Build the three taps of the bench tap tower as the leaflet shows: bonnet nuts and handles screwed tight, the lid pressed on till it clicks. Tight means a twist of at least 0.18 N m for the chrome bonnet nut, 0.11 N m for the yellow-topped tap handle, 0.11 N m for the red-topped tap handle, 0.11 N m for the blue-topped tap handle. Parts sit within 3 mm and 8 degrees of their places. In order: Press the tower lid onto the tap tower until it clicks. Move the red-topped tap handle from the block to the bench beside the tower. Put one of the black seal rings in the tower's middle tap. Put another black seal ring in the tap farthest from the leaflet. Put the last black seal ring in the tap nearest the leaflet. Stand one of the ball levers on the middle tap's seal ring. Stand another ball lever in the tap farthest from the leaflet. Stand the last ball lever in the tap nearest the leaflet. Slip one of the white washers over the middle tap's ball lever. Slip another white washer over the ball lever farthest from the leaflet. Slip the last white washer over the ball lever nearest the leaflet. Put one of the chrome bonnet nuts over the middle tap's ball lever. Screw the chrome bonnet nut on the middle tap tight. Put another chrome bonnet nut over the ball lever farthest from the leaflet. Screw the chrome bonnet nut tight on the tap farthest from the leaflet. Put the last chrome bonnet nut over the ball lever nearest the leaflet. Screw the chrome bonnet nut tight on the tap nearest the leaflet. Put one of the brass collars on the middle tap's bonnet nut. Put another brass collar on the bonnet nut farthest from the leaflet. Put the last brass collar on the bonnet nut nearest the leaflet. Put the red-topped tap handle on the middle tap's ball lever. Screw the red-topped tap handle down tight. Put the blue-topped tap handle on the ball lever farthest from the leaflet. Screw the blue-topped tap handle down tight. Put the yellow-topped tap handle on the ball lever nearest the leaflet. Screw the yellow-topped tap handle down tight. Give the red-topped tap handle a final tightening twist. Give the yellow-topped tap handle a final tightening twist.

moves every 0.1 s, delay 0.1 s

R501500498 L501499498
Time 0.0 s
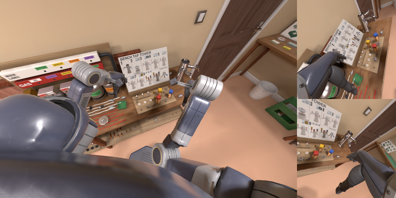C558 R552611327500600500534500594096t515488623i521606624m504606625r487607622l472604602e519614255 L462611340500600500466500406096t515512623i521394624m504394625r487393622l472396602e410612278

B501500503
R500499499 B502501512
B504502524
L499500500 B507502536
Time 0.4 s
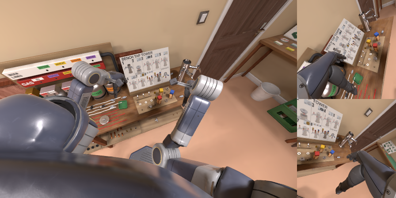C558 R552611327500600500534500594096t515488623i521606624m504606625r487607622l472604602e518614256 L462611340500600500466500406096t515512623i521394624m504394625r487393622l472396602e409612278

L499500500 B509503547
B511504556
B512504563
B513504569
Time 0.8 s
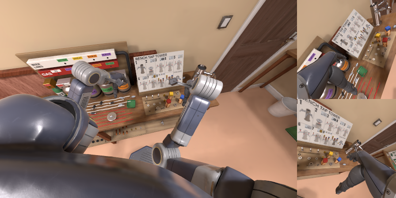C558 R552611327500600500534500594096t515488623i521606624m504606625r487607622l472604602e518614255 L462611340500600500466500406096t515512623i521394624m504394625r487393622l472396602e410612278

B514505573
B515505576
B515505576
B514505574
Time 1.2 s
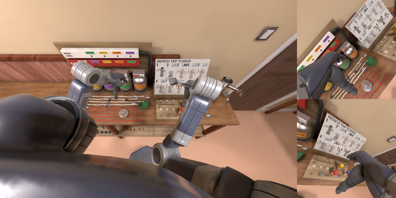C558 R552611327500600500534500594096t515488623i521606624m504606625r487607622l472604602e518614255 L462611340500600500466500406096t515512623i521394624m504394625r487393622l472396602e410612278

B513505570
B512505565
B511504558
B510503549
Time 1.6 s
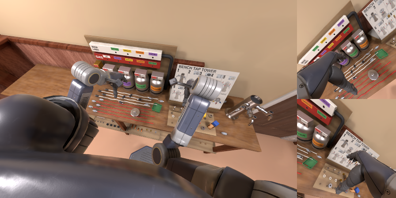C558 R552611327500600500534500594096t515488623i521606624m504606625r487607622l472604602e519614255 L462611340500600500466500406096t515512623i521394624m504394625r487393622l472396602e410612278

B508502539
B505502528
B503501516
hold
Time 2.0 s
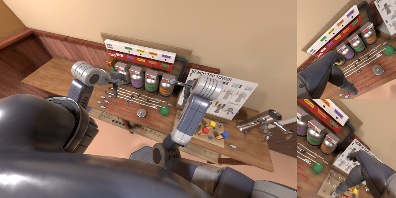C558 R552611327500600500534500594096t515488623i521606624m504606625r487607622l472604602e519614255 L462611340500600500466500406096t515512623i521394624m504394625r487393622l472396602e410612277

hold
hold
hold
hold
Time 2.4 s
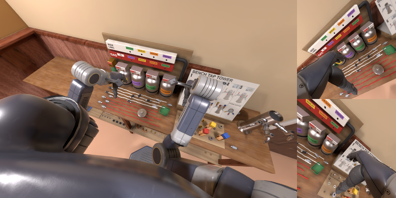C558 R552611327500600500534500594096t515488623i521606624m504606625r487607622l472604602e518614256 L462611340500600500466500406096t515512623i521394624m504394625r487393622l472396602e410612278

hold
hold
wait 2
R501499499
R500496501501500500500
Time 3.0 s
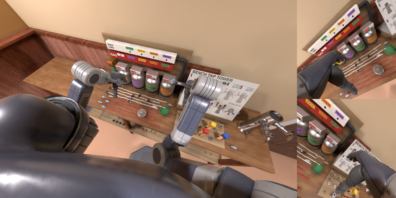C558 R552611327500600500534500594096t515488623i521606624m504606625r487607622l472604602e519614256 L462611340500600500466500406096t515512623i521394624m504394625r487393622l472396602e410612278

R499492503503500501500e502500503
R498488505505500501500e505500505
R497484507507499501500e505500507
R495479509508499502500e506499509
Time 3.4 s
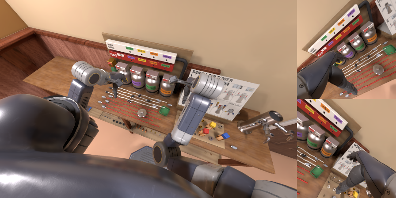C558 R551606330499600507533494594096t515488623i521606624m504606625r487607622l472604602e520614258 L462611340500600500466500406096t515512623i521394624m504394625r487393622l472396602e410612278

R494474511510499503500e508498511
R493471511511498502500e509498512
R492468511512498502500e511498513
R490464510513497503500e513498514
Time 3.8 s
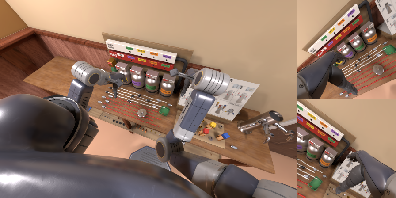C558 R548593336495597522531480593096t515488623i521606624m504606625r487607622l472604602e524613263 L462611340500600500466500406096t515512623i521394624m504394625r487393622l472396602e410612278

R488462509514496502500e515498515
R487461507514496502500e517498516
R485461505514495502500e519497516
R483462503514494501500e521496516
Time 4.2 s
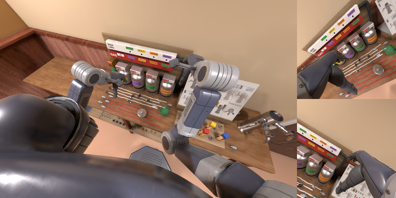C558 R541576341491590542526462589096t515488623i521606624m504606625r487607622l472604602e531611270 L462611340500600500466500406096t515512623i521394624m504394625r487393622l472396602e410612278

R481464500513493500500e523496515
R479467497512492499500e526495515
R477472494511491498500e528495514
R476479492509490498500e529495513
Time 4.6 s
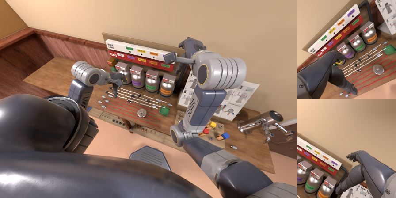C558 R531561341487582556515445582096t515488623i521606624m504606625r487607622l472604602e542609277 L462611340500600500466500406096t515512623i521394624m504394625r487393622l472396602e410612278

R475485490507490497500e531494511
R475493488505490496500e532493509
R476501487503490495500e533494507
R478507486500490495500e534492507
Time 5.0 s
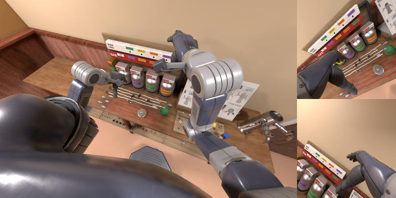C558 R520558337484578560499439579096t515488623i521606624m504606625r487607622l472604602e556606281 L462611340500600500466500406096t515512623i521394624m504394625r487393622l472396602e410612278

R480511485498490496500e536487507
R483512484495491498500e541480510
R490513483491494501500e545468512
R500515484487498502500e547461511
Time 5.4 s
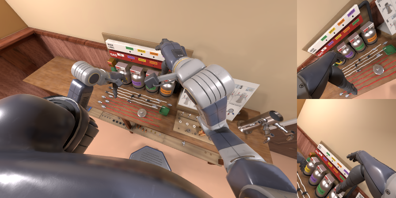C558 R512563331480583552487445583096t515488623i521606624m504606625r487607622l472604602e574597285 L462611340500600500466500406096t515512623i521394624m504394625r487393622l472396602e410612278

R509518486484502501500e546459507
R516522487484506500500e543459500
R523525487484510498500e540460496
R528526487483512497500e535462493
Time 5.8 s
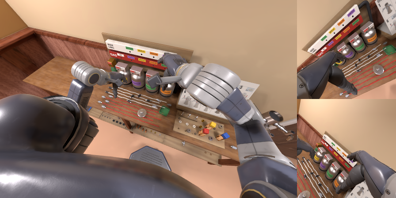C558 R519574324484593533495466594096t515488623i521606624m504606625r487607622l472604602e593580286 L462611340500600500466500406096t515512623i521394624m504394625r487393622l472396602e410612278

R532525487484514497500e532465489
R533524487485515496500e527467488
R533521486487515496500e523470487
R531518487489514497500e521474485
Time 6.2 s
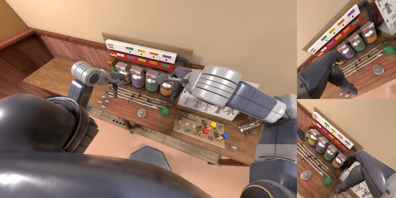C558 R533585318494599513516488598096t515488623i521606624m504606625r487607622l472604602e605565280 L461611340500600500466500406096t515512623i521394624m504394625r487393622l472396602e410612278

R528515488491513497500e515479487
R523511489492511497500e511481490
R518508491494509497500e508487493
R512505494496506498500e505491495
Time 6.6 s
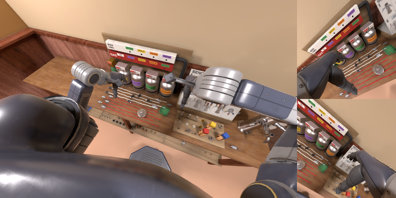C558 R544591314499600502533499595096t515488623i521606624m504606625r487607622l472604602e611557276 L461611340500600500466500406096t515512623i521394624m504394625r487393622l472396602e410612278

R506502496498503499500e503494497
hold
hold
hold
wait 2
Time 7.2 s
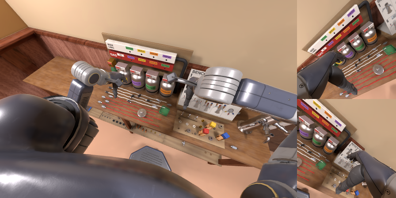C558 R545592313500600500535500594096t515488623i521606624m504606625r487607622l472604602e612556275 L462611340500600500466500406096t515512623i521394624m504394625r487393622l472396602e410612278

R500499497
hold
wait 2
Rm500497500
Ri498500500m500480498r500487501l500497502
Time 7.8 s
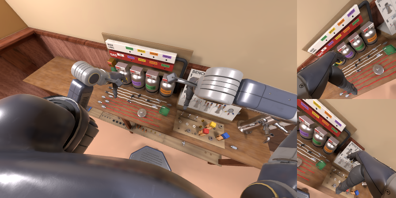C558 R545591312500600500535500594096t515488623i521606624m504606625r487607622l472604602e612556275 L462611340500600500466500406096t515512623i521394624m504394625r487393622l472396602e410612278

Ri496500500m500453483r500460494l502476507
Ri495500500m502445459r502439468l506444494
Rm503461454r503450451l507440465
Ri498500500m502485468r502476457l504463454
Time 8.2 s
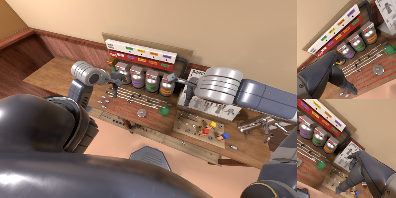C558 R545591312500600500535500594073t515488623i516605624m506546588r489544592l477548595e612556275 L462611340500600500466500406096t515512623i521394624m504394625r487393622l472396602e410612278

Rr501495479l501491465
Rm500500496
Rt500501500i500498500r500501494l501501495
R497502501t500510501i500490501r500501495
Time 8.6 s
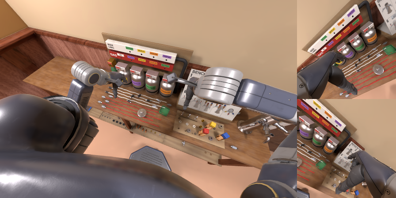C558 R545591312500600500535500594071t515488623i515605624m506544574r490540570l478539560e612556275 L462611340500600500466500406096t515512623i521394624m504394625r487393622l472396602e410612278

R493505503500499500500t500513501i500487501e497495504
R485513509500498500500t500514499i500485494e493490509
R477523515500497500500t500512493i500486487e486497516
R470533519500495500500t500513486i500487484e479510520 Le499500501
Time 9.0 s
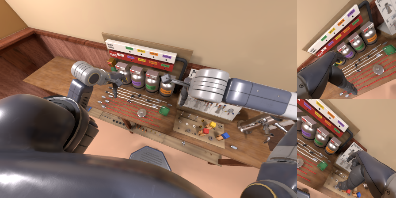C558 R539597317500600500532500595044t515505622i516584619m506544574r490540566l479539560e607553280 L461610340500600500466500406096t515512623i521394624m504394625r487393622l472396602e409612278

R465541522501493501500t501511485i501490489e476519521
R463545524501491501500t501511489i500497495e472523520
R463546523501490500500t500505495i500497499e471531517
R465547522501490500500t500503498i500499500e473531513
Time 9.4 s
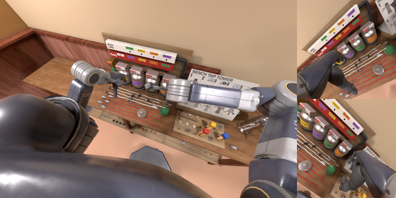C558 R523617328500600499520501598026t516519607i516576608m506544574r490540566l479539560e596564288 L462611340500600500466500406096t515512623i521394624m504394625r487393622l472396602e410612278

R466548522501490501500t500504499i501496499m500500499r500500499l500500499e472526511
R467549522501489501500t500501500i500499500m500499500r500500499l500501500e473523509
R467549521501489500500t500504499i501495498m500500499r500500499l500500499e473523507
R469550520501490500500t500498500i500499500m500500501r500500501l500500501e470524505
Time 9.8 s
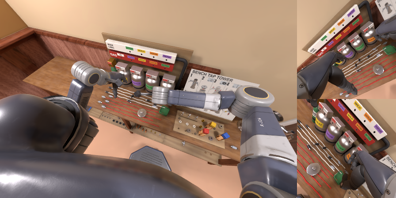C558 R508639338501600499504501600022t516521606i517573607m506543574r490540565l479539559e583574293 L462611340500600500466500406096t515512623i521394624m504394625r487393622l472396602e410612278

R470552519501490501500t500499500i500501500r500500501e469524503
R472554518501490501500e468524501
R475555516501491501500e466524499
R480553513501493501500e468524496
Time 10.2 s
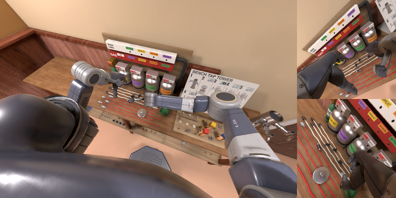C558 R496663347501600499490501599023t516520606i517573607m506544575r490540566l479539560e568584294 L462611340500600500466500406096t515512623i521394624m504394625r487393622l472396602e410612278

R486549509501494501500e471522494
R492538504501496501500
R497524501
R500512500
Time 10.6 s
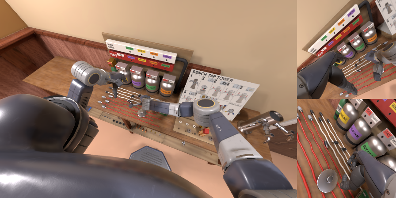C558 R492680349500600500484500599023t516520606i517573607m506544575r490540566l479539560e559592291 L462611340500600500466500406096t515512623i521394624m504394625r487393622l472396602e410612278

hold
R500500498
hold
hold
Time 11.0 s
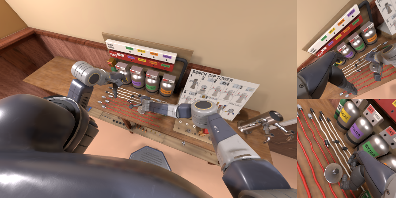C558 R491681350500600500484500599023t516520606i517573607m506544575r490540566l479539560e558592291 L462611340500600500466500406096t515512623i521394624m504394625r487393622l472396602e410612278

R501499499500499500500
hold
R499495499500500500500
R496490498
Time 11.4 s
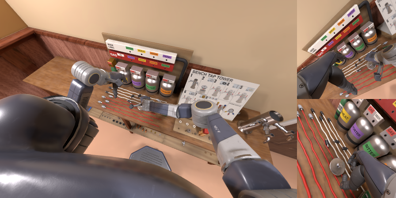C558 R491680350500600500483500599023t516520606i517573607m506544575r490540566l479539560e558592291 L462611340500600500466500406096t515512623i521394624m504394625r487393622l472396602e410612278

R492490498
R489495498
R490502498
R495509498
